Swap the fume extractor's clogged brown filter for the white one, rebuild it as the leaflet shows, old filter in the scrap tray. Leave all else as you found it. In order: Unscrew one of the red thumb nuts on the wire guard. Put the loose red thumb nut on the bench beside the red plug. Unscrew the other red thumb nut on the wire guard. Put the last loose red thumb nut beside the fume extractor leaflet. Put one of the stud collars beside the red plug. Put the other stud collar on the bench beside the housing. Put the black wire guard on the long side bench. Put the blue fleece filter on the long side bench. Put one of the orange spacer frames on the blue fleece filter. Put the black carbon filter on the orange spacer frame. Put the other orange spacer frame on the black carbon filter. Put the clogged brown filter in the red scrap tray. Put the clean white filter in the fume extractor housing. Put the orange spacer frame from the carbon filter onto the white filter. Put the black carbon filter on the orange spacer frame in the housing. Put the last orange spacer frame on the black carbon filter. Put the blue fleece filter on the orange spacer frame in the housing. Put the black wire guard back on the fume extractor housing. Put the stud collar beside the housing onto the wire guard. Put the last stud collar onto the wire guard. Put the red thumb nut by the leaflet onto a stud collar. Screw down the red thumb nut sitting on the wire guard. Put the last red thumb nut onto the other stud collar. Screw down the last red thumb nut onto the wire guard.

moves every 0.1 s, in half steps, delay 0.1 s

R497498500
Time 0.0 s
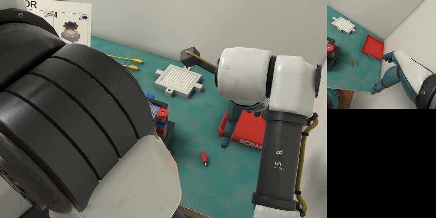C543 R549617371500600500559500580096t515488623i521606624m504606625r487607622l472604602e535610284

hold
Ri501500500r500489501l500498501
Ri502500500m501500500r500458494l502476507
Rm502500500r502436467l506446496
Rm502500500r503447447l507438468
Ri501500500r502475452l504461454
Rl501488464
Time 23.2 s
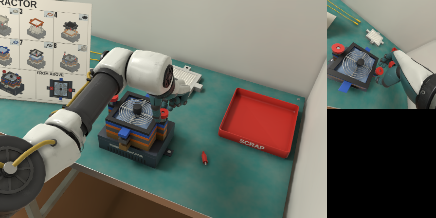C543 R511641404500600500549500587035t515522624i524572625m506572625r490540564l479538557e455590317

R499498502499598502500r500500502
R499498502500612500500l500500501
R499498502498620499500l500500501
R497498500497624500500t500504500i500496500m500495500l500500501
R496498502497622500500
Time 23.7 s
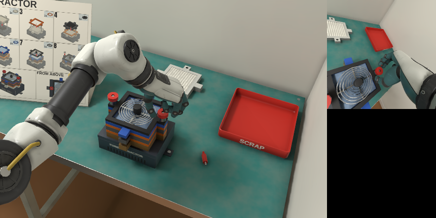C543 R512641404500600501599500516034t515522624i524571625m506572625r490540566l479539559e443606331

R496500502497620500500t500504500i500496500m500495500
R496498502497594500500t500504500i500496500m500495500
R494496501497560500500t500499500i500496500m500495500
R496498499499508502500i500496500m500495500
R497498498499460502500i500496500m500499499
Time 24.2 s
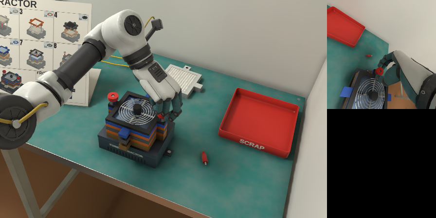C543 R512641405501600500582500442024t515526624i524565625m506565626r490540566l479539559e436607359

R495498497499418502500i500496500
R496496499500394500500i500498500
R496496499500382500500t501507499i499497499m500495499
R497496500500378500500t501515497i499493498m500492498r500500497l500500498
R494496501502380501500t502520494i498490496m500490496l501500497
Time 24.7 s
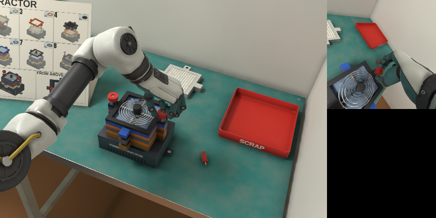C543 R512642404500600499599500516021t515527624i524564626m506562625r490540566l479539559e440609338

R494496501502382501500
R494494501502396501500t502518494i498487496m500490496r500500497l501501497
R494494501502410501500t502516495
R494494501502418501500r500500497l500500498
R494496501500420503500r500500497l500500498
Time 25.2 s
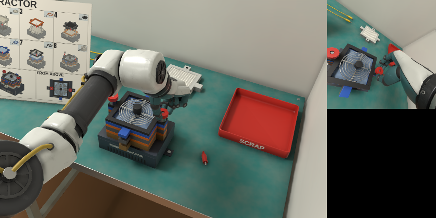C543 R512642404501600499549500587018t515530623i524564626m506562625r491540561l479540555e453593317

R496496499500422503500
R496496499500422503500t503517495r500501497l500501498
R494496498502418501500
R494496498500414500500
R494496498499414502500t502514496i499491497m499492497l500501499
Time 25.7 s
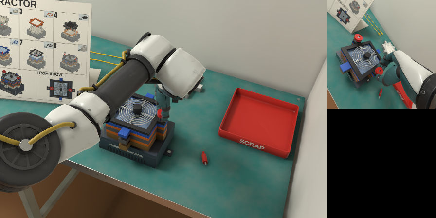C543 R512642405501600500483500599018t515529624i524564626m506561625r491541557l479540552e459588325

R494494498500450503500t501505499i499496499m500497499l501500500
R494494498500496503500t500499500i500501500m500501500r500500501l500500501
R496496495500542500500t500498500i500504500m501504500l500499501
R496496495498570499500t500496500i500505500m500505500
R495496497500584500500t501493500i500508500m500509500r500500502l500500502
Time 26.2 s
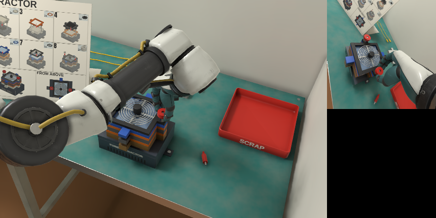C543 R512642404500600500471500596023t514526624i524566625m507564625r491541558l479540553e460588335

R496494499500584500500t501496500i500505500m500509500r499500504l500500503
R496496502503584500500m500507500l500499503
R497496505503580500500m500501500l500500502
R495496504503580500500r500500502l500500502
R496496502501582498500r500500502
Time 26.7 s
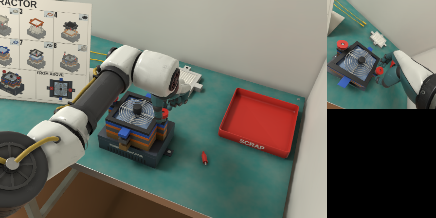C543 R511641404500600500540500592035t515522624i524572625m507573625r490541562l478540556e456589317

R497496500500588500500r500500502l500500502
R499498502500600500500r500500502
R498498503500614500500r500500502
R498498503498622499500l501500501
R496496502497622500500t500504500i500495500m500496500l501499501
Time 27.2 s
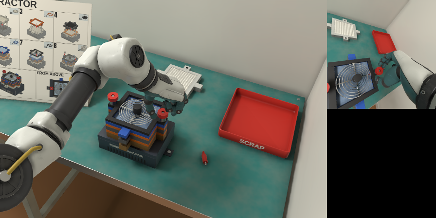C543 R511641404500600501595500532035t515522624i524572625m507572625r490540565l478540558e445603326

R496498502497622500500
R496498502497614500500i500494500m500496500
R496498502497588500500t500503501i500494500m500496501
R496496502497552500500t500503501i500494500m500496501
R496496499497498500500t500503500i500494500m500495500
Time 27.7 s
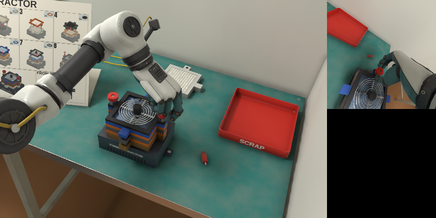C543 R512641405500600501584500445024t515526624i524564626m507567626r490540566l479539559e437608357

R497496498500450500500t500506500i499499500m500494500
R497498498500410500500t500505499i499496499m500497499
R497496498500390500500t500513496i498492497m499495497r500500498l500500498
R497496498500380500500t501520493i498488496m499492495r500500497
R497496498500376500500t501521493i498488496m499491496l501500497
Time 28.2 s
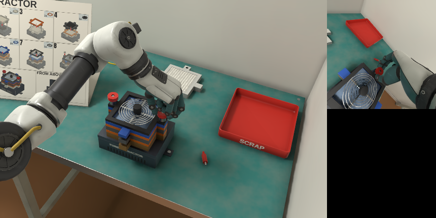C543 R511641404500600500600500499020t516528625i524563626m506563625r490540565l479539558e438609344

R496496499500378500500r500500497l501501497
R496496499502384501500t500520494i498487496m500492497r500500497
R497494500502398501500l501501498
R497494500502410501500r500500497l500500498
R497496500502418501500
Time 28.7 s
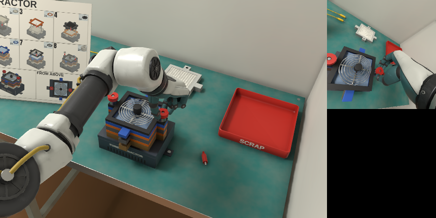C543 R511641404500600499558500581019t516529624i524563626m506563625r490540561l479540555e452595318

R498496499500420500500r500501497l500500498
R498496499500422500500
R498496499500422500500
R498496499500418503500r500501498l500501499
R498496499499412502500
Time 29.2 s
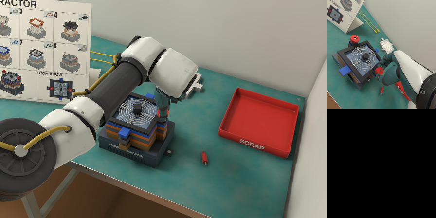C543 R511641404501600500494500600019t515529624i524563626m506563625r490541558l479540552e458588322

R497496500500418500500
R496494499500446500500t500519494r499501499l500501499
hold
hold
R496496499500500500500t499514496i499490497m500495498r500501500
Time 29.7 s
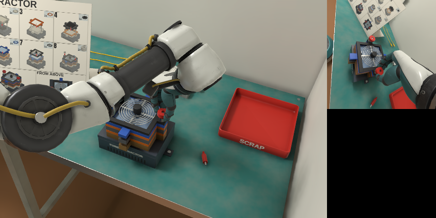C543 R512641404500600500451500587019t515529624i524563626m506563625r490542556l478542551e460587341

hold
R496496499500502500500t500510498i499493498m500497499
R496496499500512500500t500503500i499498500m500499500
R498496499500528500500t501499500i499502500m500501500r500499500
R500496497500554500500t501498500i500504500m500503500
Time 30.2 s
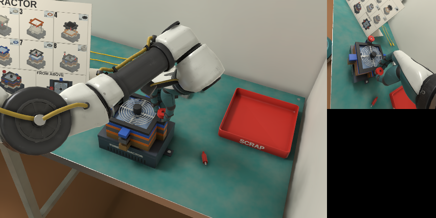C543 R511641405500600500455500589021t514527625i524563626m506563625r490543556l478542551e460587340

R500498497500574500500t501496500i500507500m500505500
R495496497500582500500t501493499i500509499m500508499r500499504l500499501
R496496499501582498500t500496500i500506500m500507500r500499504l501498505
R494496501501580498500t500499500i500502500m500503500r500499507l500498504
R495496504503578500500r500499505l501498504
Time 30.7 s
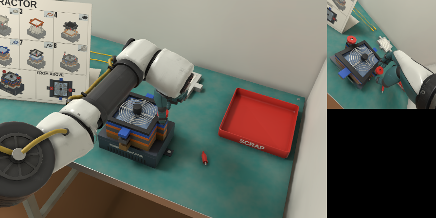C543 R512641404500600499517500599036t515521624i524573626m506572625r490541559l478540553e458587320

R495496504502580501500r500499505l500499505
R498498503500582500500r500500502
R499498502500590500500r500500502
R499498502500604500500
R497498500500618500500r500500501
